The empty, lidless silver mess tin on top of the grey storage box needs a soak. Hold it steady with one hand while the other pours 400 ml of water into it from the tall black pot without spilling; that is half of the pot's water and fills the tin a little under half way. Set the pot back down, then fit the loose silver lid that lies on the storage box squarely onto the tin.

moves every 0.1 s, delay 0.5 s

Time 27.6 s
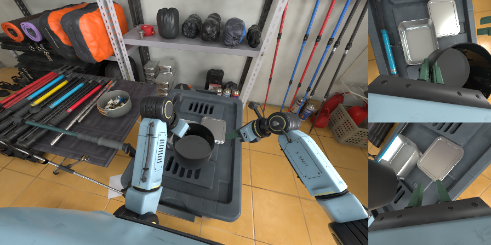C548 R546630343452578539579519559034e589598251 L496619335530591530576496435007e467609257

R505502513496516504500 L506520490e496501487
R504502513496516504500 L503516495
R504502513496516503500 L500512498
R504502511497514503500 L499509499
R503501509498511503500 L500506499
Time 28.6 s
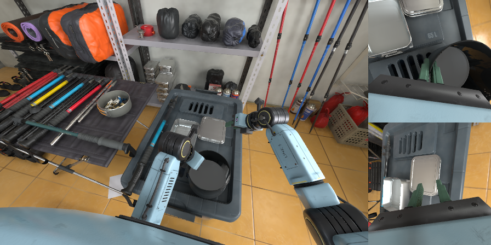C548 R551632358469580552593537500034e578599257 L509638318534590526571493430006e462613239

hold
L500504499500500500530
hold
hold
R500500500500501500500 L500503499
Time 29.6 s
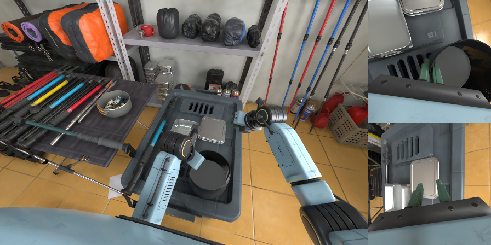C548 R551633359471580552593537495034e577599258 L509638318533591525571493430006e462613240

hold
hold
hold
L500497500
L500492500
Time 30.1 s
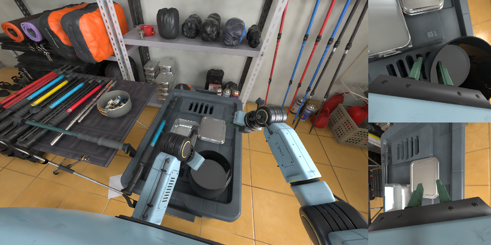C548 R551633359471580552593537494034e577599258 L509639317534591525571493430036e462613239

L500484500
L500474500
L499468504e508498514
L498466510e509497522
L496469518e509495528
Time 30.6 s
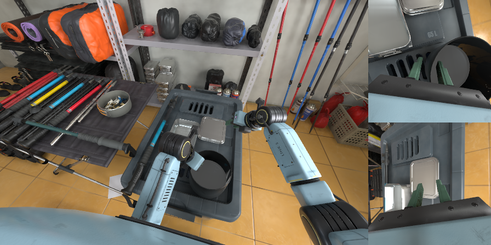C548 R551633359471580552593537494034e577599258 L509638317534591525571493430036e462613239

L494475524e508494532
L493483524
L495489518
L498493510
L499497504
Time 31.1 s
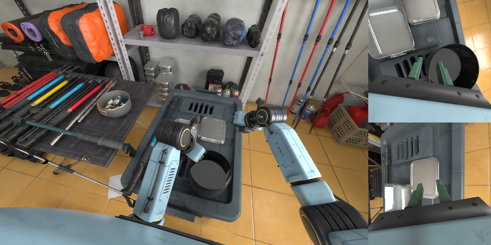C548 R551632359471580552593537494034e577599258 L509625319534590525571493430036e465611245

hold
hold
R499504501 L501501505500499500464
R498510501 L502502513500498500500
R496517501 L503503524501497501500
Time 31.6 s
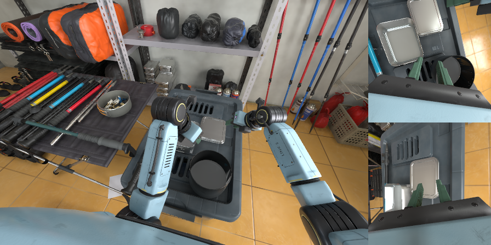C548 R551632359471580552593537494034e577599258 L506616329534591525571493430036e468609257

R495522502 L504503534501496501500
R495519502 L506504543500495501500e504488531
R497513501 L507505548501494501500e503485535
L507505550501494501500e503483535
L506506550501494501500e504480535
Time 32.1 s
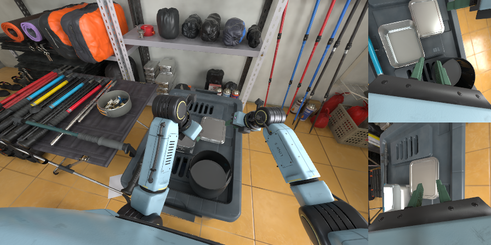C548 R551634360471580552593537494034e577599258 L506616332534591525572493431022e469608259

R500500500 L506508549501494501500e503478534
L506512547501494501500e501477532
L506521539501496501500
L505530530501497500500
L503535521
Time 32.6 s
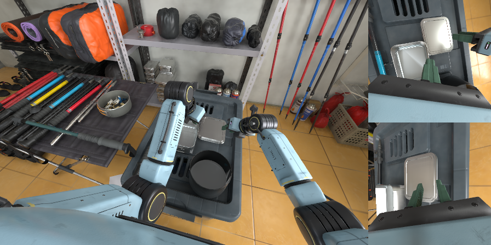C548 R549642360471580552593537494034e574600258 L510619357529591529578495438000e472599279

L503534514
L502526508501500500500
L501516504
L500508502
hold
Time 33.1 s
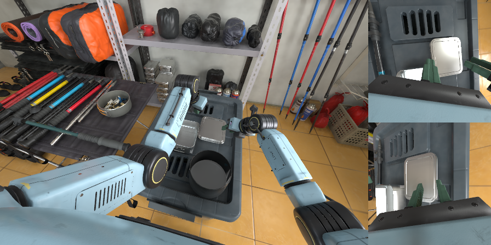C548 R549643360471580552593537494034e574600258 L513630378525592531583496445000e472589293

hold
hold
R499506501 L500505500
R499512501500499500500 L500510499
R497517501 L499517499500499500500
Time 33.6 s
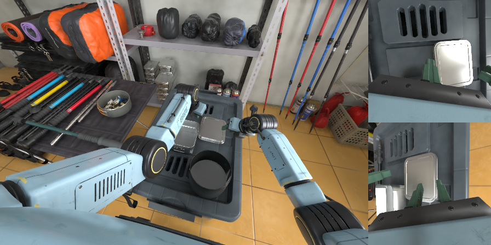C548 R549642360471580552593537494034e574600258 L514640381525591532583496445000e471587295

R497517502500499500500 L499522498
R495514502 L500521498500499500500
R495510502 L501516499
R496508501 L501511500
R498506500 L501508500
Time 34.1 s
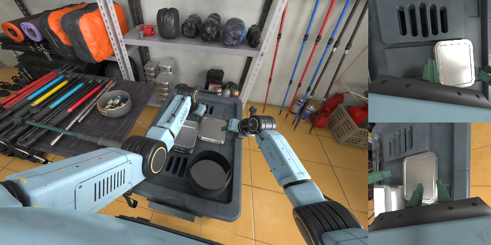C548 R548645360471580552593537495034e574600258 L514642381525591532583497445000e471587295

R499505499
hold
hold
R498503499 L503503499
R498501499 L506502498
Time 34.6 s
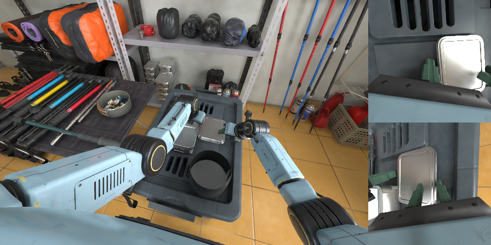C548 R546652362470580552593538496034e571599260 L514652380525591533584497446000e471586296

R498501499 L508501498
L508500498
hold
L502500499
hold
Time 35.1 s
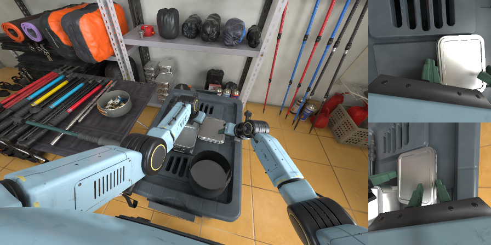C548 R546651362470580552593537496033e571600260 L515652380524591533584497446000e471586296

hold
R499501500 L502500500
R498501500 L503500499
hold
hold
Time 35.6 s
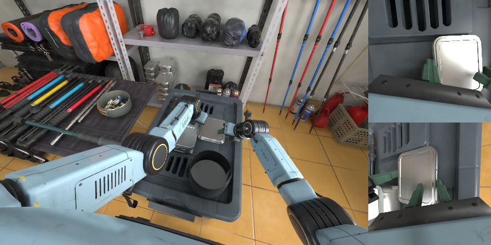C548 R546651361470580552593538496033e571600260 L517652380524591533584497446000e472585296

hold
R498500501
R499498500 L503497499
R501494500 L505493498
R503487500e501501498 L506487498
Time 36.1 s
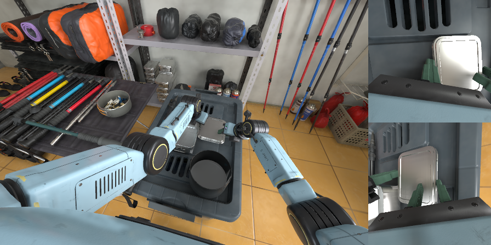C548 R546651361470580552593537496034e571600260 L517652380524591533584497446000e472585296

R503481500501500500500 L506483498500500499500
R501475500501500499500 L505478499501500498500
R501470500501499498500 L504473498501501497500
R500467501502499498500 L503471498500501497500
R500469501502500498500 L504472499500500497500e500502498
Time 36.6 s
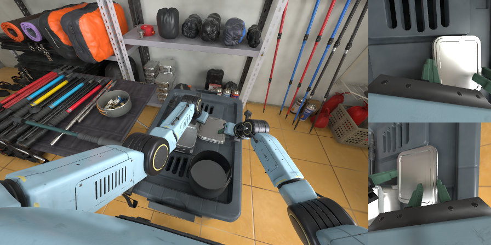C548 R546650361471580552593537495034e572600259 L518650379524591533584497446000e473585295

R500476501 L503479499
R499484501 L502486499
R499491501500499500500 L502492499500501499500
hold
hold
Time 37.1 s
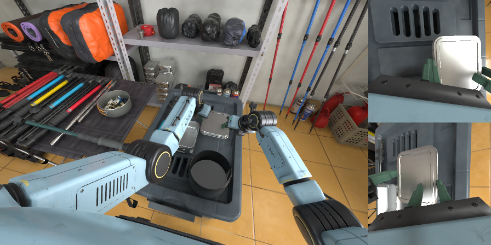C548 R548638361473581553594534496034e574599259 L519638379527590534584495446000e474588292

hold
R494498499 L498500498
R489498498501500500500 L493500496500500499500
R481498495 L484501493
R474498492501499499500e494503497 L477501490
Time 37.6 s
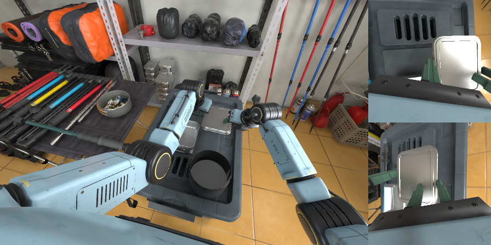C548 R548631360475581553595532496034e576598260 L520631379529589534584494446000e474588292

R468499490e496502498 L471501488500500498500
R464499489501500499500e497501500 L467501487
R462499488e496501501 L466502487499501498500
R462498487501499499500e496499503 L466501486500501498500
R462498487e498496506 L465501486500500498500
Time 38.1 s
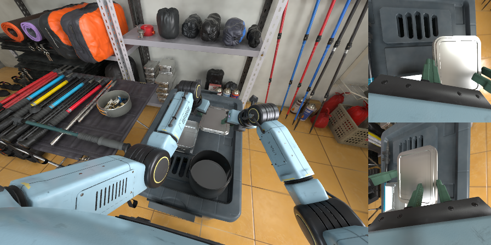C548 R545630359475581553595532496034e574599259 L516632377529589535584494446000e473591290

R462498488500499499500e499494509 L465501486499500498500
R463498488e498492512 L466502487499501498500
R464499488501499499500e497492512 L467502487500501498500
R469502490e496492511 L472505488
R477506493500500500500e497493509 L480508491
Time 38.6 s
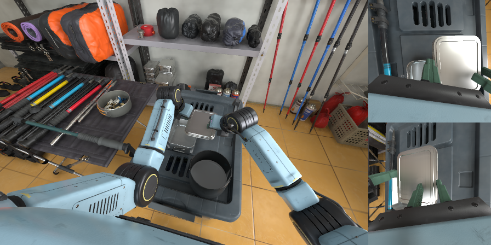C548 R527630353478581554596529496034e572600258 L499632371532588535584491446000e464601281

R488510496500500500500e500495506 L488511496
R496512499e502498503 L495512499
R502510501e503499501 L500509501
R503508501 L502506502
R505508502 L504504503
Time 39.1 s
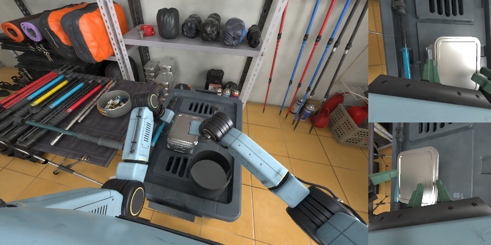C548 R509631346479582554596526497034e571596264 L481634364534587535583489446000e456607274

R507508503 L505502503
R508509504 L505501503
R507509503 L504501503
R505511502498500501500 L502502502499500501500
R504513501497500502500 L501504501499500502500
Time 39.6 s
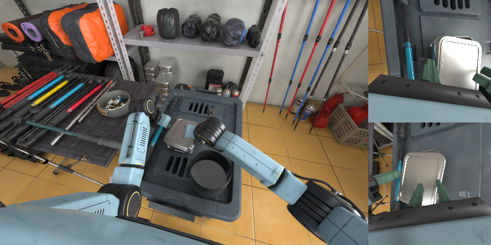C548 R506634346479581555596527497033e572595266 L479638364535587535583488446000e454609272

R503515500497501503500 L501505500499500503500
R503517500 L501506500498500502500
R502519500497500502500 L501507500498500502500
R502520500 L501507500498500502500
L501507500
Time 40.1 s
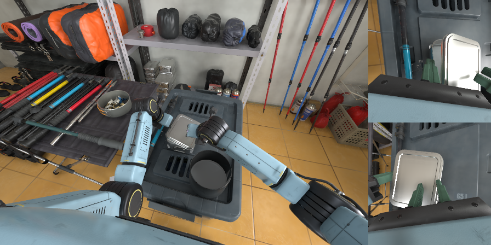C548 R508634347478581554596527498033e573594266 L481639365534587535583489446000e455608274

hold
hold
R502516500 L500503500
R502512500 L499500500
R502508500 L495499501
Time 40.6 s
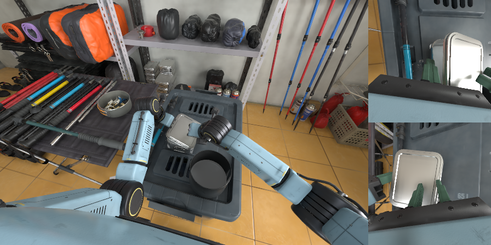C548 R508634348475581554595532497033e574595266 L481640365530589533584492446000e455607275

R502505500498501500500 L492498502
R502503500 L492498503
R501501500 L495499502
R500499500
R500496500
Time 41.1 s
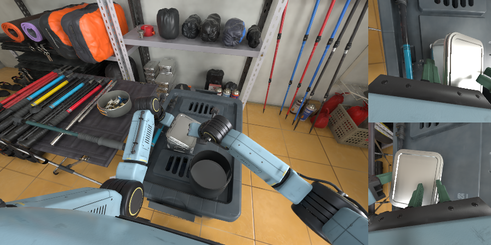C548 R508634347475581553595531497032e574594266 L480639365530590533584491446000e455607275

R502495499
R504496499
R507497498
R509498498
hold
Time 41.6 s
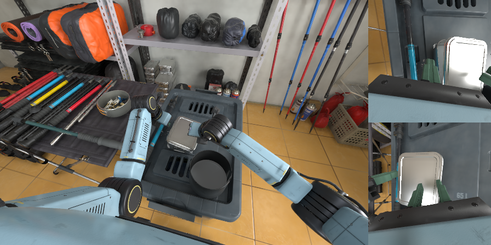C548 R508634347475582552595531496034e574594266 L478639366530590532584491446000e454607276

hold
hold
R501501500500499502466
R502501501500499504500
R504502502500498506500
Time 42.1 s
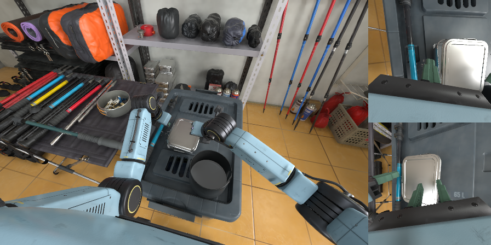C548 R512632346475582552595531496034e577594265 L478639366530590532584491446000e454607276

R504503503500498507500
R505503504500498508500
R505502503500497509500
R505502503501497509500
R504502504501498508500
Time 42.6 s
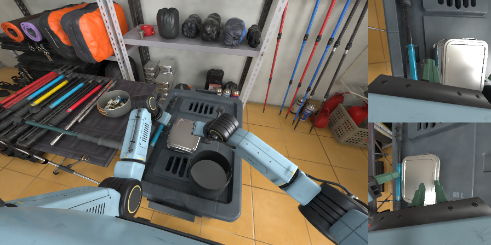C548 R512632346471581552594535497009e578594263 L478639366530590532584491446000e454607276

R504503503500498508500
R504502503500497508500
R503504503500498506500
R502507502501499504500
R500508501
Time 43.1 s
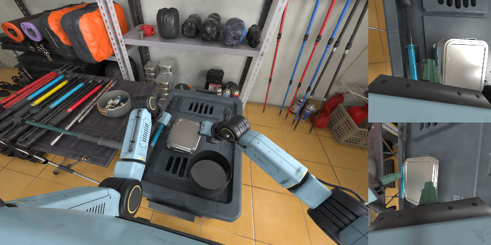C548 R514634348457575550587549502000e582595261 L478639366530590532584491446000e454607276

R500507500
R499505500
R500506499
R500507499
hold
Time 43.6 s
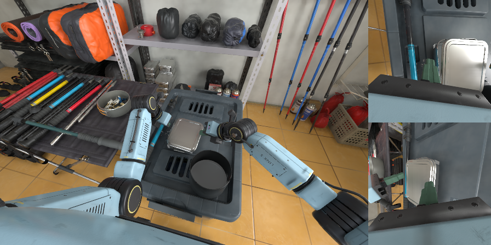C548 R516636349448569549581558505000e584595259 L478639365530590532584491446000e454607276

R499502500
hold
hold
R499500500 L498499495
R497500501 L496496489
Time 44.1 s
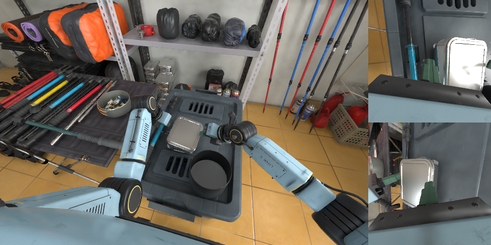C548 R516638349447569549581558505000e583596259 L478639365530590532584491446000e454607276

R496500501 L492493480
R496501501 L489491472e493510477
R496501501 L489490466502499501500e492512468
R496501501 L490490463505498502500
R497501501 L494494464508497503500
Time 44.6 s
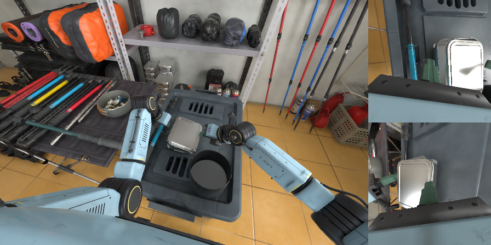C548 R516638349447569549581558505000e583596259 L477639365530590532584491446000e454607275

R497502501 L496497467511495503500
R496502501 L499498469512495503500
L501498470512495504500e499501448
R498502500 L511499475510496503500
L521501479507497502500
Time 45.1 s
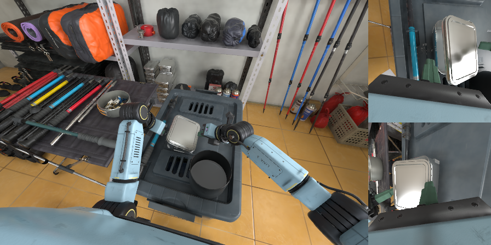C548 R514638350447569550581558505000e582596260 L472634349528589536585495447000e451613260

L528504486504498501500
L530505492e515495489
L524504497
L516503498
L508501499
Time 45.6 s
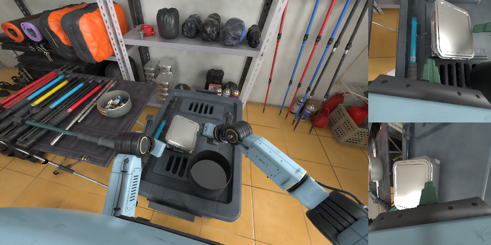C548 R513638351447569550581558505000e581596260 L473632333519580556589510455000e453614233

hold
hold
R498502500
hold
R497501500
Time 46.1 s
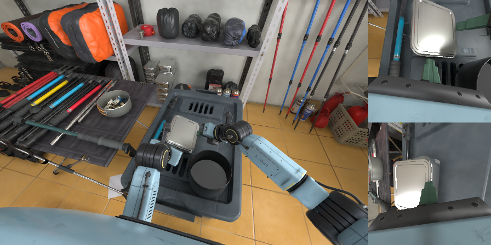C548 R513638350447569550581558505000e581596260 L486634329517579560590513458000e460612226

R497501501
R497501501
R499501500
R500499499
R501497499 L500501501
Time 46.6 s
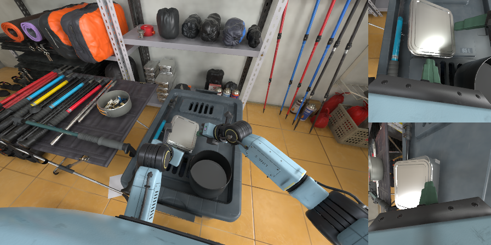C548 R513638350447569550581558505000e581596260 L486634328517579559590513458000e460612226

R503495500 L502503503500501501500
R506494499 L504505506500501502500
R510492498 L504506508501501502500
R513491497 L504506508501501502500
R511492497 L502504505
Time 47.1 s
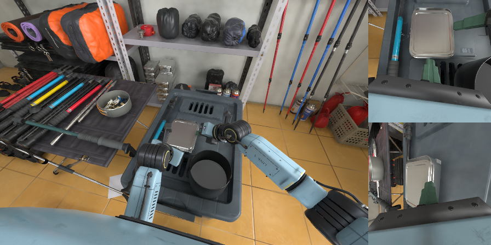C548 R512637350447569549581558505000e581596261 L486634328517579559590513458000e460612226

R507495498
R503498499
R501499500
hold
hold
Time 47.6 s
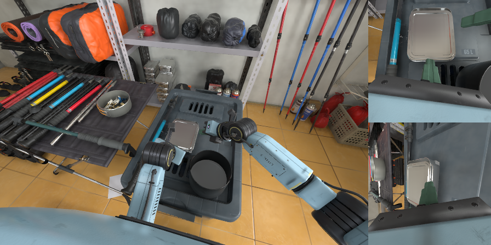C548 R517633349447569550581558505000e585594259 L488637332516579560588516456000e461612229

hold
hold
hold
hold
hold
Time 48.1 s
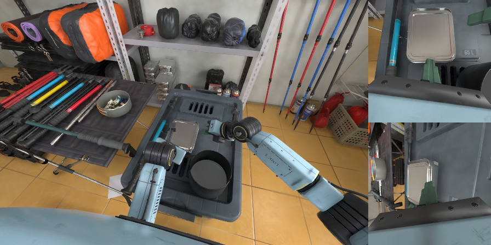C548 R518632349447569549581558505000e586594259 L488637332516579560588516456000e461612229

hold
hold
hold
L500502500
L500504501
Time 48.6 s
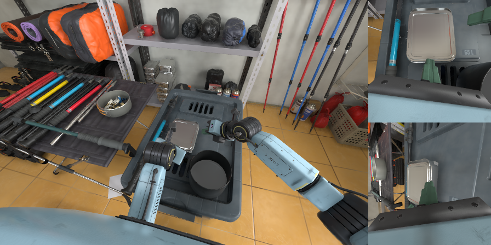C548 R518632349447569549581558505000e586594259 L488637332516579560588516456000e461612229

L500504501
L500503501
L500503500
L500503500
hold
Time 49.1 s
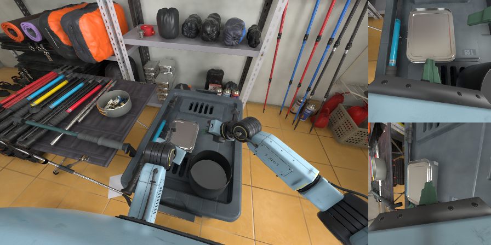C548 R518632349447569549581558505000e586594259 L488637332516579560588516456000e461612229

hold
hold
hold
L501500502
L501501503
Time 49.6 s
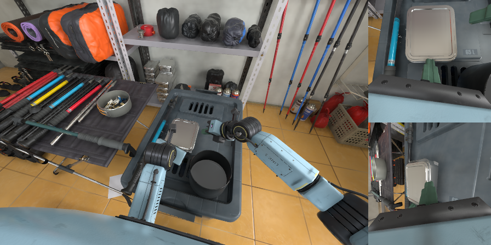C548 R518632349447569549581558505000e586594259 L488639332516579560588516456000e460612229

L501501504
L501501504
L501500504
L501501503
L501501503
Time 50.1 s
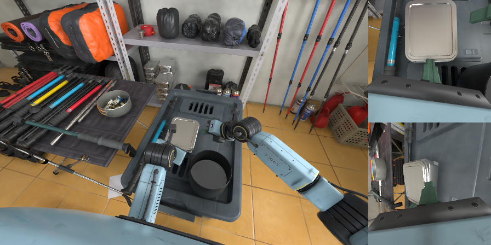C548 R518632349447569549581558505000e586594259 L488639333516579560588516456000e461612230

L500501503
L500500503
hold
L500500502
L500498500e498500502
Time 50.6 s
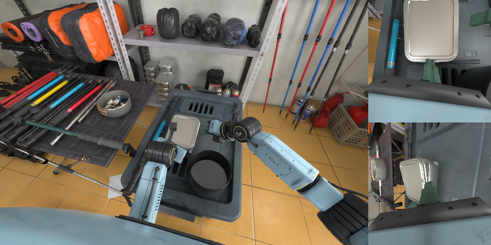C548 R518632349447569549581558505000e586594259 L489639334516579560588516456000e461612231

L500496499e498500501
L500494498e500500499
L499495497e501500498
L499497498e501500499
L500499499
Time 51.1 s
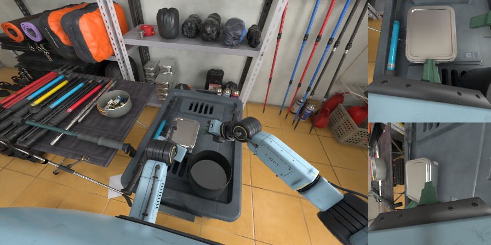C548 R518632349447569549581558505000e586594259 L489638335516579560588516456000e461612232

hold
hold
L502503501e496501503
L503505502e492502505
L503505502e491503505
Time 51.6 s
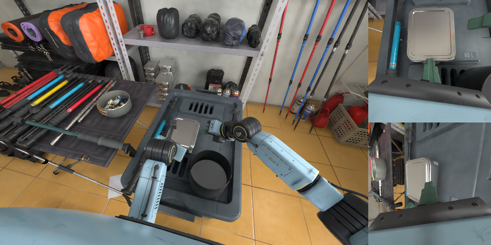C548 R518632349447569549581558505000e586594259 L489636334516579560588516456000e461612232

L502504501e492503505
L501503502e495502504
L501501503e499500504
L501501502e500500503
L500501502
